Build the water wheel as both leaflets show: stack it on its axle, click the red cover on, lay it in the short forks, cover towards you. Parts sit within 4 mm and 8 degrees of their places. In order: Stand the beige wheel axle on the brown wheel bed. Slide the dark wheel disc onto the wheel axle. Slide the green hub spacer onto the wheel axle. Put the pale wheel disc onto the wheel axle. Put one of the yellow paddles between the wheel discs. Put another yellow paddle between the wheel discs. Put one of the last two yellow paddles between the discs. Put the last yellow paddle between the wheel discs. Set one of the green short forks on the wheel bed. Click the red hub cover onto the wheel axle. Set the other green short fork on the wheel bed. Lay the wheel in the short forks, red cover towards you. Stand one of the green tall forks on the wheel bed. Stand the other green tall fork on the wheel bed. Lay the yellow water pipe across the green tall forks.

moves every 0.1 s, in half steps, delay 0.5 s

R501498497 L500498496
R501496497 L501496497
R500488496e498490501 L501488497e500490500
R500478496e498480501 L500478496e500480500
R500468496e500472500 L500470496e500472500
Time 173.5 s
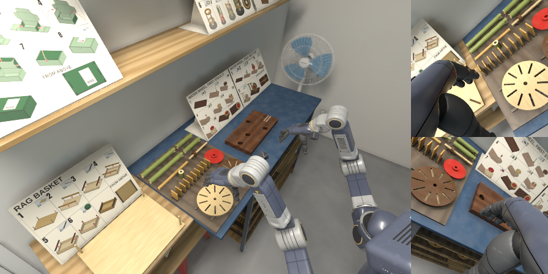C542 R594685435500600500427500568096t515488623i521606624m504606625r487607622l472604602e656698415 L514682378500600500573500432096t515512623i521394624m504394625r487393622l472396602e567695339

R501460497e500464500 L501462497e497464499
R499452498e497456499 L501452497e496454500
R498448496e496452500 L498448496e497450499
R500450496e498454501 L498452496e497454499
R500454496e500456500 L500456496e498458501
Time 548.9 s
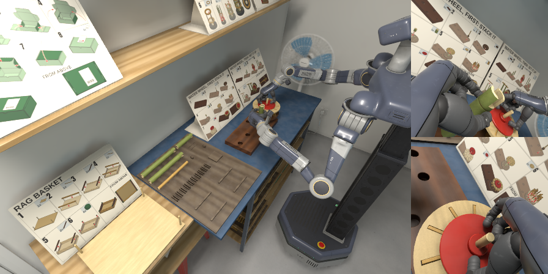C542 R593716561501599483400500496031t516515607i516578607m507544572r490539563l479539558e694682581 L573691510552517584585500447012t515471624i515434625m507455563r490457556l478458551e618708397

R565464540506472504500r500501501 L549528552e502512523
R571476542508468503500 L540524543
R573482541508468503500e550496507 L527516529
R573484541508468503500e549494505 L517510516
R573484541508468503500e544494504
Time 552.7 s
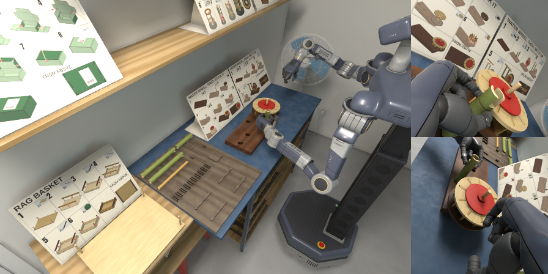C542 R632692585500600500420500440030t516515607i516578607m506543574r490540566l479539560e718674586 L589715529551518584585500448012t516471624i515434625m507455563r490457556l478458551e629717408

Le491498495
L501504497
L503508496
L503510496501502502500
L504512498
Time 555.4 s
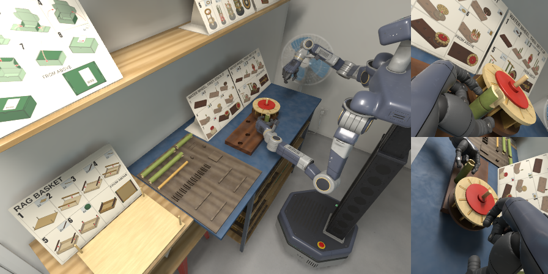C542 R632692585500600500420500440030t516515607i516578607m506543574r490540566l479539560e718674586 L589721529552519584585502447026t515481624i515425625m507456566r490459559l478459553e632719410

R497496499499526494500 L468486447490498507500l500500502
R496494497498532492500 L474484455481496511500
R495496498498534490500 L486486476474494515500l501500501
R494496501498534492500 L492488488471492518500e437456457
R494496501498534492500 L494488492471492518500
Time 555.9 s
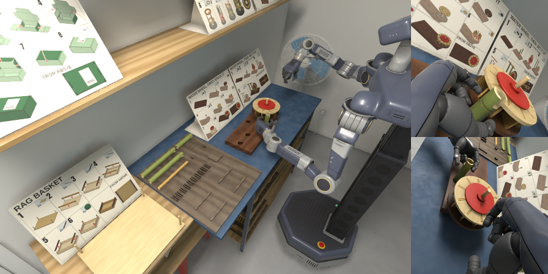C542 R632692585500600500418500442030t516515607i516578607m506543574r490540566l479539560e718674586 L588720527551519584585502447028t515483624i515423625m507457574r490460565l478461558e633718409

R496494500496534491500e500484504 L494486492471492518500
R496494500497534493500 L494488492471490518500
R496496502498536492500 L490488487471490518500
R496496500498536490500 L486486485468492517500
R496494500498534490500 L482484480468492517500
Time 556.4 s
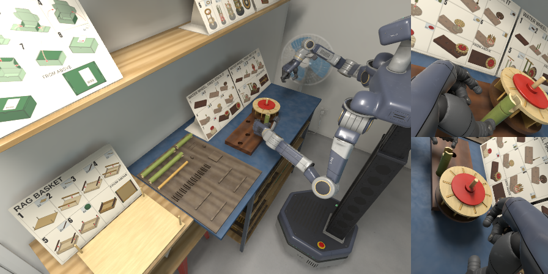C542 R630691585508600497405506469030t516515607i516578607m506543574r490540566l479539560e719671587 L582718517544541580587502451027t516483624i515424625m507457574r490460566l479461560e622710397

R496494500498534492500 L478484477471490518500e454480511
R496496500498536492500e492478506 L475482474471490518500
R496496500498536492500 L471478472471492518500
R496494502498534492500 L468476469469492519500
R496496500498534490500 L464474466469492519500
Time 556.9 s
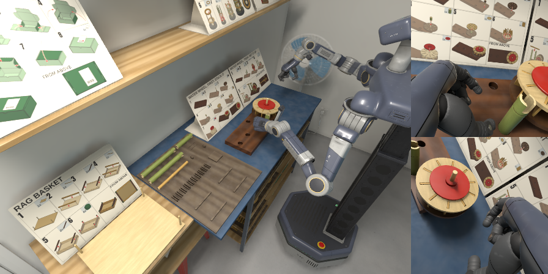C542 R629690586514598490401515502030t516515607i516578607m506543574r490540566l479539560e718668588 L578715514529569567590504457027t516483624i515424625m507457574r490460566l479461560e615707399

R496496502498534490500 L460472462471492518500
R496496502498534490500 L455472457470492516500e452446501
R496494500498536492500 L452472454468492517500e453442500
R497494499498536492500 L451470453469492519500e462444498
R498494501498534490500 L450468451471492518500e468448498
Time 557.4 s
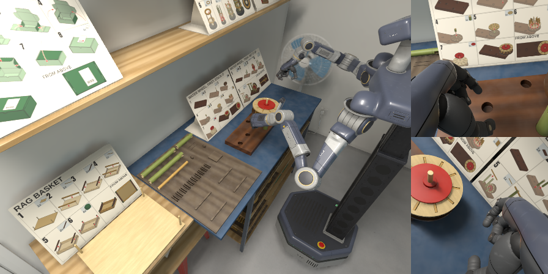C542 R628689586518597482409523534030t516515607i516578607m506543574r490540566l479539560e715663590 L569711506510588546593509464027t516483624i515424625m507457574r490460566l479461560e602699401

R496496502498534490500 L448470452471492518500e472450498
R496496502498532492500 L452472454472492516500e477452498
R498496501499530494500 L455474457474492515500
R500498500497522495500 L468480469479494512500
R499498498498514496500 L482488480488496508500
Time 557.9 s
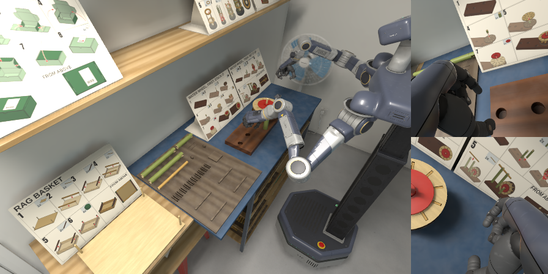C542 R626688586518595473428532562030t516515607i516578607m506543574r490540566l479539560e710658590 L556703493491598518594515468027t516483624i515424625m507457574r490460566l479461560e590685401

L490494489494498505500
R502498499500502500500
hold
L504498500
hold
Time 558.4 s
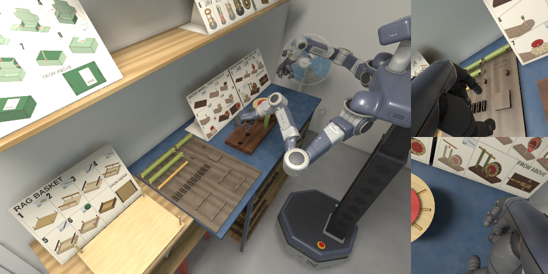C542 R625687587517593466451538579030t516515607i516578607m506543574r490540566l479539560e704655590 L542696480477597492593520470027t516483624i515424625m507457574r490460566l479461560e584673400

Rt500499502i500502504m500500502 L502498499
Rt502494511i500509513m499502518r500498509l501499503
Rt501484516i502520516m498521540r498507535l501497519
Rt497477513i503520512m498545546r497538553l498517543
Rt500480505i505515503m499554531r497559543l493553542
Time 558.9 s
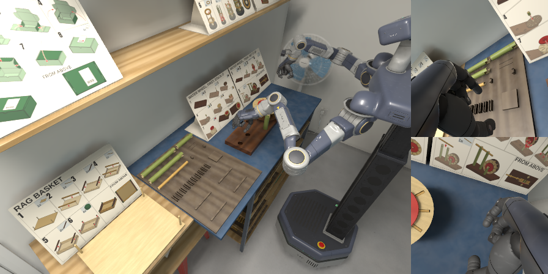C542 R625687587516592465454538580030t516515607i516578607m506543574r490540566l479539560e703654590 L541695479475596489593521470027t516483624i515424625m507457574r490460566l479461560e584672400

Rt499489500i504507500m500536512r498552519l492565520
Rt499495499m500522500r501530502l495543500
Rr501515498l499519493
Rl500507497
Rr500504499l500503498
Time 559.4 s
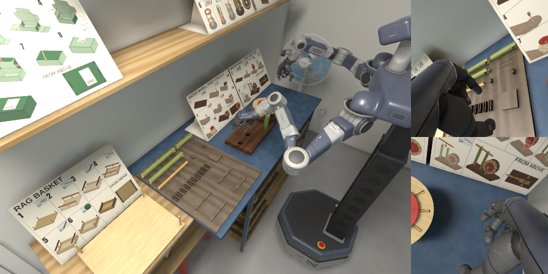C542 R625687587516592465454538580067t517500623i517599625m504563615r488548604l480538583e703654590 L541695479475596489593521470027t516483624i515424625m507457574r490460566l479461560e584672400

Rm500501500l500502499
Rl500501500
Rl500499501
Rl500499500
hold
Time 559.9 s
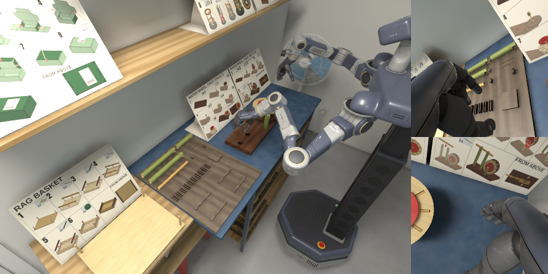C542 R625687587516592465454538580096t515488623i521606624m504605625r488606622l472603603e703654590 L541695479475596489593521470027t516483624i515424625m507457574r490460566l479461560e584672400

hold
hold
hold
hold
hold
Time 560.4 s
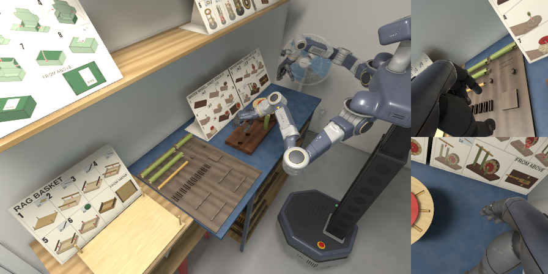C542 R625687587516592465454538580096t515487623i521606624m504606625r488607621l472602603e703654590 L541695479475596489593521470027t516483624i515424625m507457574r490460566l479461560e584672400

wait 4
B500503498
B499511493
B497521487
B496531481
B496541476
R498496492 B495549471
B495555467
B495559464
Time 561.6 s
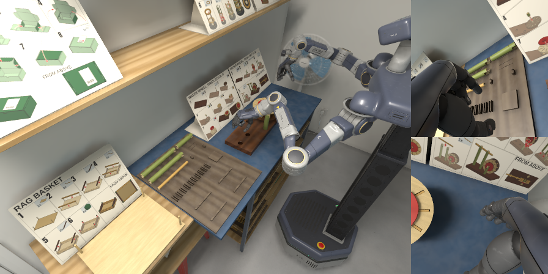C542 R625687587516592465455538580096t515487623i521606624m504606625r488607621l472601604e704654589 L540695479475596489593521470027t516483624i515424625m507457574r490460566l479461560e582672399

B494561462
B494562462
B494561463
B495558465
B495554467
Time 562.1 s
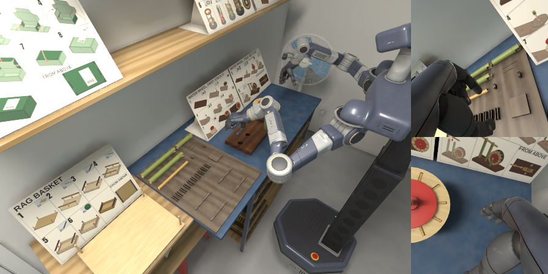C542 R624687572512592464463538585096t515487623i521606624m504606625r488607621l472601604e703654567 L529695474474596492589521461027t516483624i515424625m507457574r490460566l479461560e563672391

B495548471
B496539476
B497530481
B498521487
B499511493
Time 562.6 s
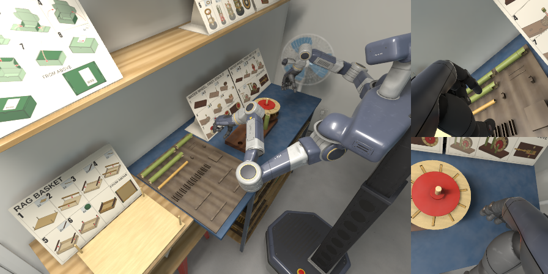C542 R621687553507592462475538589096t515487623i521606624m504606625r488607621l472601604e699654537 L513695470473596496583521448027t516483624i515424625m507457574r490460566l479461560e535672383

hold
hold
hold
hold
hold
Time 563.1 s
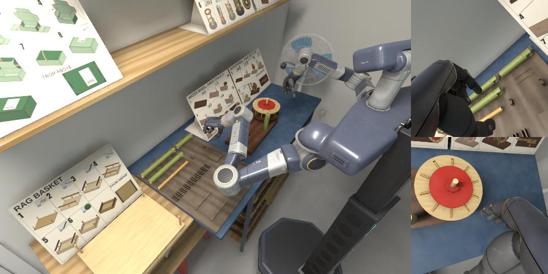C542 R618687542504592462483538591096t515487623i521606624m504606625r488607621l472601604e694654519 L503695468473596498578521441027t516483624i515424625m507457574r490460566l479461560e518672380

hold
hold
hold
hold
hold
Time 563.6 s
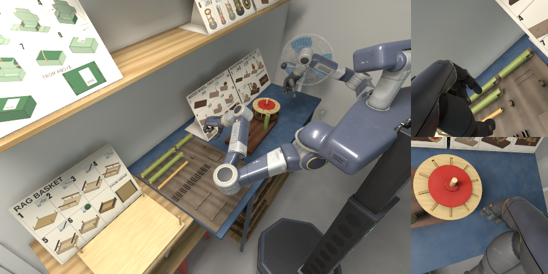C542 R619687542503592462484538591096t515487623i521606624m504606625r488607621l472601604e694654519 L503695469473596498578521441027t516483624i515424625m507457574r490460566l479461560e517672380

hold
hold
hold
hold
hold
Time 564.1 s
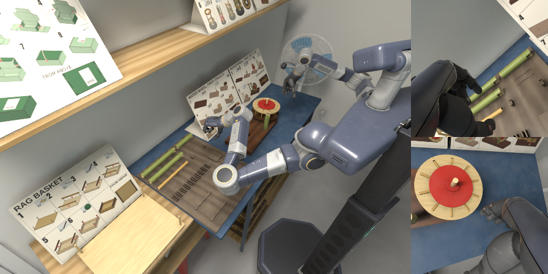C542 R619687542504592462484538591096t515487623i521606624m504606625r488607621l472601604e694654519 L503695469473596498578521441027t516483624i515424625m507457574r490460566l479461560e517672380

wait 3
L494504507
L486510518
L474520534
L464530550
L454536562e499502545
L449538569e500500551
L447540570e502502556
L449542571e506502559
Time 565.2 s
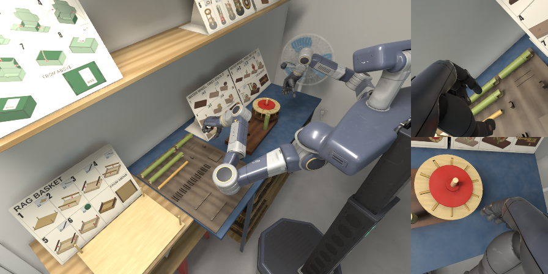C542 R619687542504592462484538591096t515487623i521606624m504606625r488607621l472601604e694654519 L501696471473596498578521441027t516483624i515424625m507457574r490460566l479461560e517672381

L449540571503502501500e509500565
L449540569e513500569
L449542569e519500573
L453548564e524502575
L466556554e528506569
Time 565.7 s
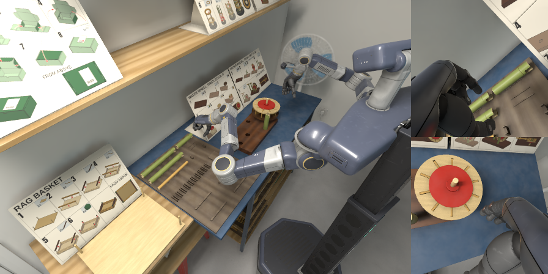C542 R618687542504592462484538591096t515487623i521606624m504606625r488607621l472601604e694654519 L488707488473596498578520441027t516483624i515424625m507457574r490460566l479461560e517673394

L477558540
L486544527
L493526514
L497510504
L500502500
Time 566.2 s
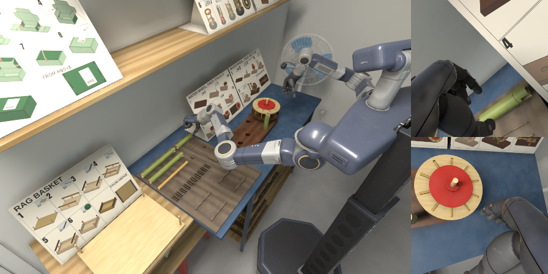C542 R618687542504592462484538591096t515487623i521606624m504606625r488607621l472601604e694654519 L474720507474596498577520440027t516483624i515424625m507457574r490460566l479461560e521673414

hold
hold
hold
hold
hold
